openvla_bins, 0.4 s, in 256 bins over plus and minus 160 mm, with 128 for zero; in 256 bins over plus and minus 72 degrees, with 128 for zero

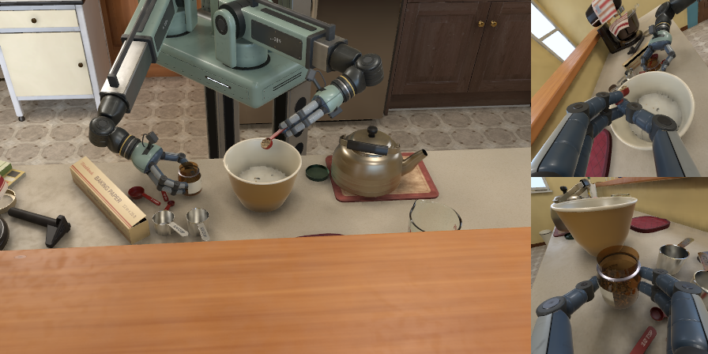R -198 5 1364, 87 48 0, -32 58 -75, 50, tips 0 -34 145, 12 33 146, -12 33 146. L 51 -113 1261, -81 58 -11, -18 -5 98, 0, tips 0 6 144, 12 -3 146, -12 1 145. Camera 895, 1 -79 -61

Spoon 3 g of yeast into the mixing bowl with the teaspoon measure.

128 135 133 128 128 128 72 128 120 130 128 135 130 128 135 130 128 129 129 167 100 130 0 128 128 128 128 128 128 128 128 128
